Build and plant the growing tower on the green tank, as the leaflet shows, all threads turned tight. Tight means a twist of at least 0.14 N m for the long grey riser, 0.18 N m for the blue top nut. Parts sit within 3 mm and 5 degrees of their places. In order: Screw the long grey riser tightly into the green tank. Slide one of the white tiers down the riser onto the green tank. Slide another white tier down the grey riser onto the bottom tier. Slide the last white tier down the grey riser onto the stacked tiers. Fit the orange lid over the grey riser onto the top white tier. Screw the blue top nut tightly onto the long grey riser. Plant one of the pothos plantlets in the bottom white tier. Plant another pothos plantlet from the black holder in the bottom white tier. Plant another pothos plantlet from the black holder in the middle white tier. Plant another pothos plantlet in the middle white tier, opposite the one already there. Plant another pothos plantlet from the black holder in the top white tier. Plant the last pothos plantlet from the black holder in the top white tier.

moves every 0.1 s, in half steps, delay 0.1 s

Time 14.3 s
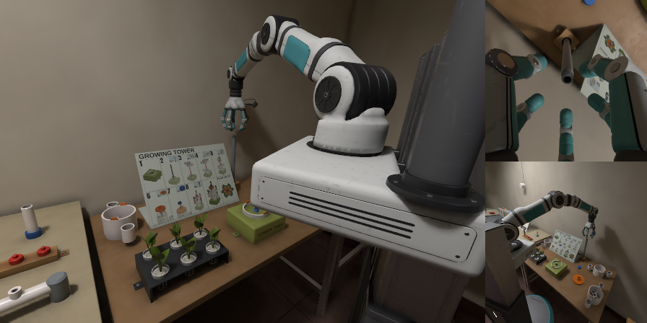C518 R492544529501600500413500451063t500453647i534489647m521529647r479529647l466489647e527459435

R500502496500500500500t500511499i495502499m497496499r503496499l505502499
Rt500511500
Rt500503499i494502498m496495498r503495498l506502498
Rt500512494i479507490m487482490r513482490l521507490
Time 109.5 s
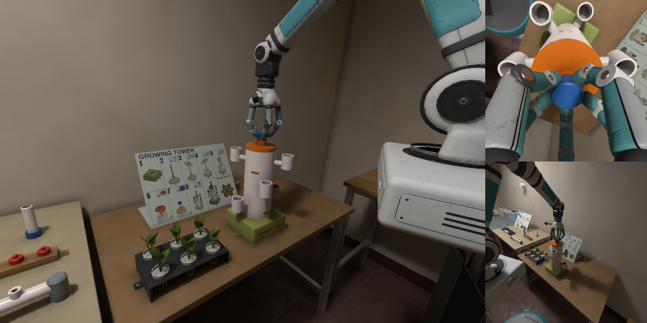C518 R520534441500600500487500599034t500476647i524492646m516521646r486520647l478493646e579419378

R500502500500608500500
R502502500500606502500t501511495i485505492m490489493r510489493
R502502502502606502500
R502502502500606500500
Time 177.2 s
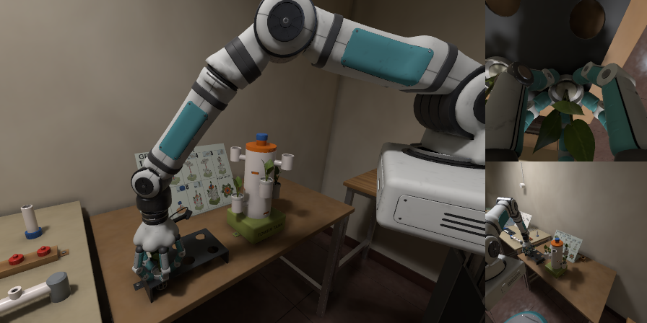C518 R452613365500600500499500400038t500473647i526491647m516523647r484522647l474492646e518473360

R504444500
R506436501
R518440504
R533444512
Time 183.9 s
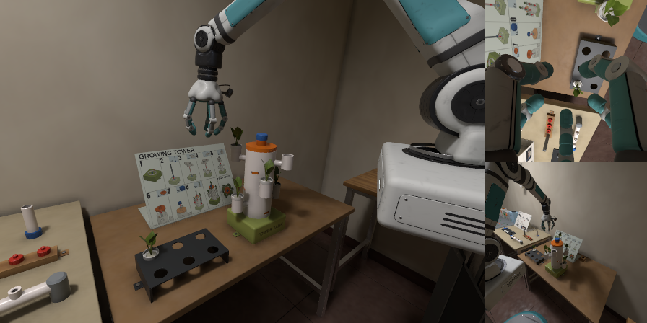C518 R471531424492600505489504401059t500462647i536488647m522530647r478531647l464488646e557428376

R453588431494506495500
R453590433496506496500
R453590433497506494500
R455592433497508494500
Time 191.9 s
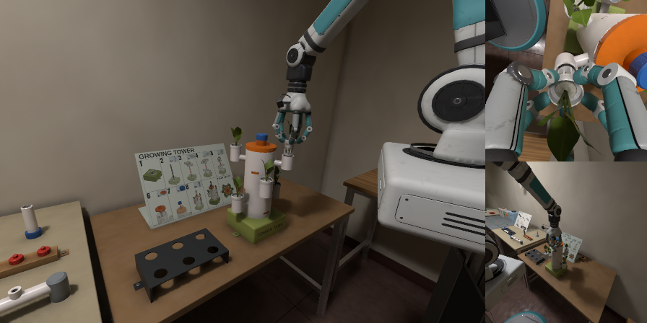C518 R543537432498600501505499600038t500473647i526492646m516522646r484522646l474491646e592413366

R502538500
R502534500
R500526500t500507497i491502497m495493497r506491496l509504496
R502518498t500502499i497501499m498498499r502497499l503501499
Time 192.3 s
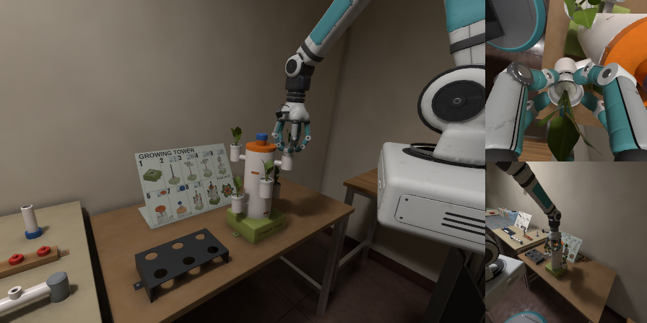C518 R542544432498600501505499600038t500473647i526492646m516522646r484522646l474491646e589414371

R502510500t500499500i500500499m500501500r499500500l499500500
Ri500500499r499500500
Rt500499500i501500500m500500499r499501500l499500500
Rm501500500
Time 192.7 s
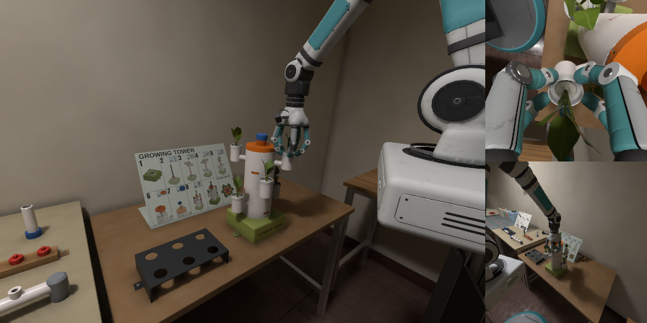C518 R542547432498600501505499600042t500471647i527491646m516523646r483523647l472491646e588415372

Rt500497500i503499500m502502500r499502500l497499500
Rt500496500i503498500m503503500r498503500l496499500
Ri503499500m502503500l497499500
R502498498t500499500i501500500m501501500r500501500l499500500
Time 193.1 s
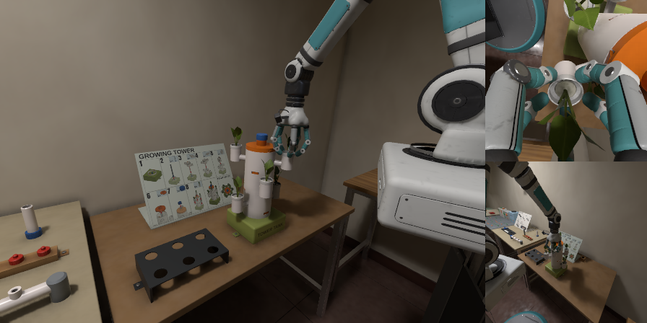C518 R542547432498600501505499600046t500469647i530491646m518525646r482525647l470490646e588415372

R502494498t500498500i503499500m502503500r499502500l498500500
R502488498t500499500i502499500m501502500l499500500
R502476500t500495500i505498500m503504500r497504500l496499500
R504458500l496499500
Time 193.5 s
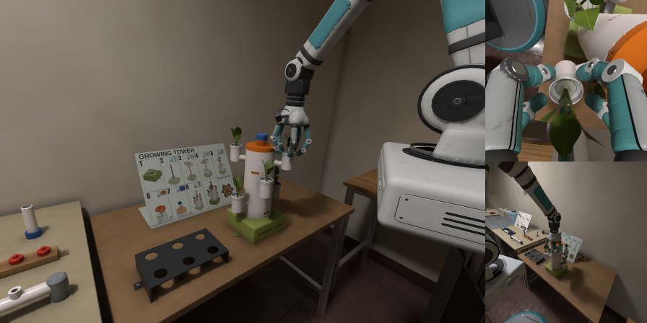C518 R542546432498600501505499600052t500466647i532490646m520527646r480527647l468490647e588415371

R506432499m502503500
R508410497502502500500t500500499i501500500m501501500l499499500
R512412501506504505500t500497499i503499500m502503500r498503499l496499500
R519424508509506509500t500493500i506498500m504505500r496505499l493498500
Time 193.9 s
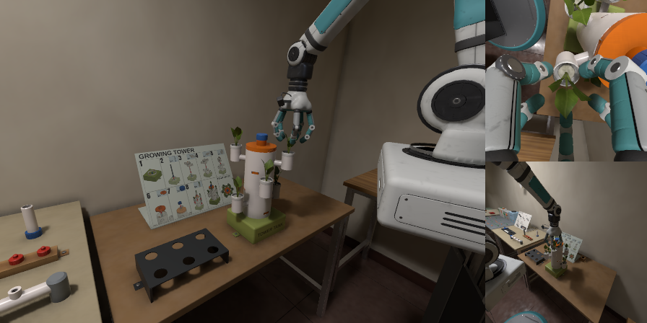C518 R543533432498600502506499600059t500462647i536488646m522530646r478530647l464489647e595413363

R539436530519512512500t500490500i509497500m506508500r494508500l491497500
R557448552527520515500t500489500i511497500m507509500r493509500l489496500
R569468574529526515500t500489500i511496500m507510500r493510500l489496500
R571486592531528515500t500489500i511496500m507509500r493509500l489496500
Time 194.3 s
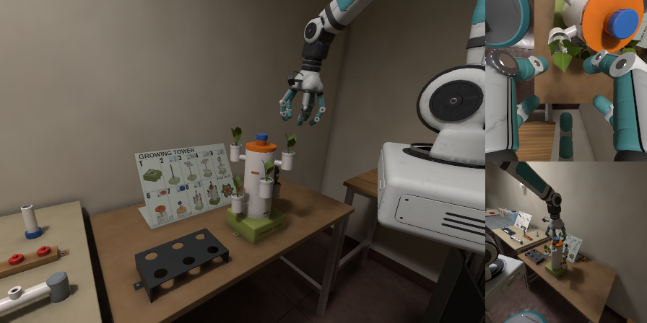C518 R549519437491599513513489598074t500454646i542486647m526536646r474536647l457486647e604412351

R566500598535526514500t500493500r495507500
R561506589539524514500
R547506565529518509500m501502500
R530504539516510504500i501500500
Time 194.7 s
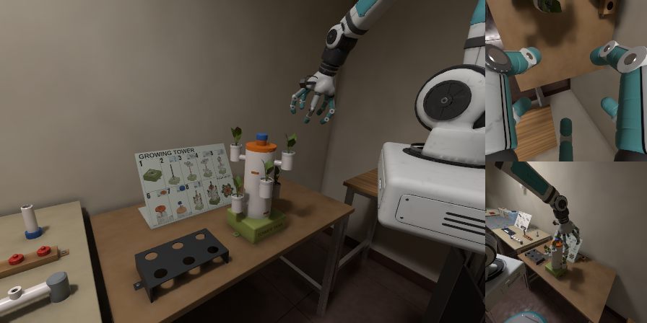C518 R565517459484590541537467587098t500443646i554482647m534546646r466546647l446482647e604412349

R514504520
R505502507
hold
hold
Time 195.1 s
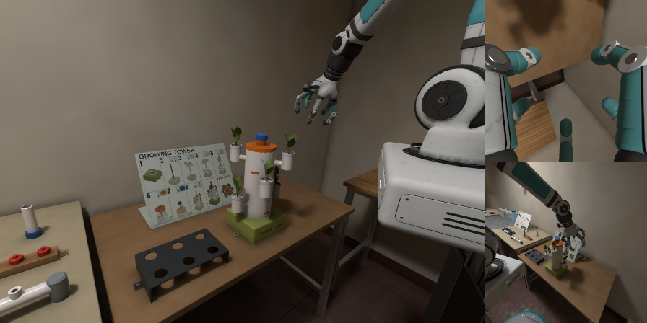C518 R569517465485586548541462583100t500442646i555482647m534547646r466547647l445482647e603412350

hold
hold
hold
hold
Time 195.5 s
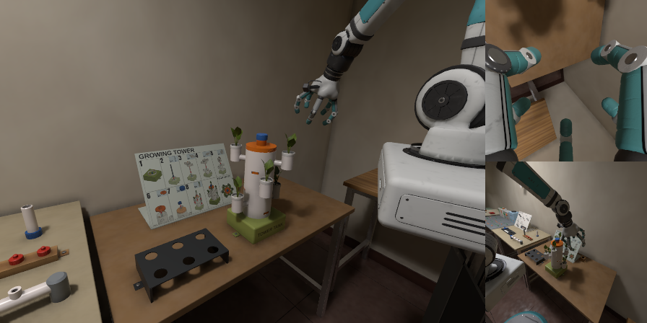C518 R569517464485586548541461583100t500442646i555482647m534547646r466547647l445482647e603412350

hold
hold
hold
hold
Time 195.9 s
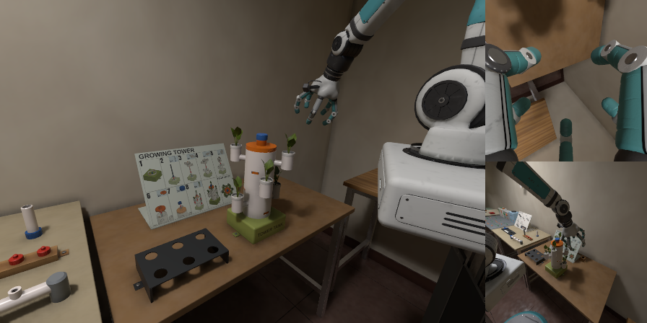C518 R569517464485586548541461583100t500442646i555482647m534547646r466547647l445482647e603412350

done
